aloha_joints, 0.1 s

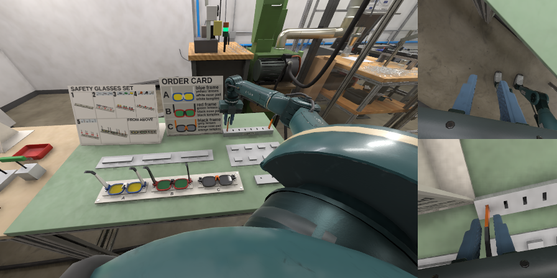R joints 63 61 -58 62 -104 90 31, 503 -526 90, 2 2 -100, -57 -82 -2, 20. L joints 94 62 -100 100 -89 83 -147, 461 324 131, 0 0 -100, -9 -100 0, 32. Torso joints 470. Base. Head -40 42. Camera 94 -53 525, 57 -47 -67, -64 -77 0
[1.641, 1.081, -1.742, 1.748, -1.557, 1.451, -2.566, 0.29, 1.098, 1.071, -1.017, 1.076, -1.809, 1.564, 0.545, 0.18, 0.470, 0.000, 0.000, 0.000, -0.691, 0.734]

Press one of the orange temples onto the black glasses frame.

[1.641, 1.081, -1.742, 1.749, -1.557, 1.451, -2.566, 0.29, 1.089, 1.071, -1.018, 1.076, -1.808, 1.554, 0.544, 0.18, 0.470, 0.000, 0.000, 0.000, -0.690, 0.734]
